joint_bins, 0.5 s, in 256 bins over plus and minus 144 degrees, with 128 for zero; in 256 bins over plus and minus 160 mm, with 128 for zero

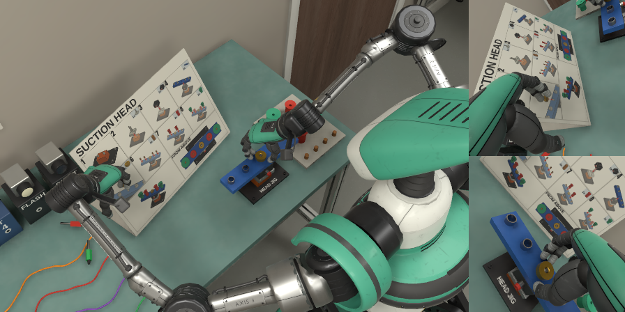R joints 119 27 -106 122 66 -63 77, 415 48 968, -1 -1 -100, 89 46 -1, 37, tips 15 21 124, 24 73 126, 6 73 125, -10 40 63, -21 38 58. L joints 65 61 -22 75 95 -99 -51, 520 418 1050, 1 0 -100, -51 86 0, 65, tips 15 -7 125, 24 -87 126, 7 -87 125, -10 -41 66, -21 -39 59. Torso joints 234. Base. Camera -102 610 2099, 41 -37 -83, -68 -74 -1

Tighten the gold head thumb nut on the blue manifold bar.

121 133 132 119 158 141 61 98 128 128 128 128 128 128 128 128 128 128 128 130 128 129 129 128 128 128 128 128 128 128 173 128 128 128 128 128 128 128 128 128 128 128 128 128 128 128 129 128 128 128
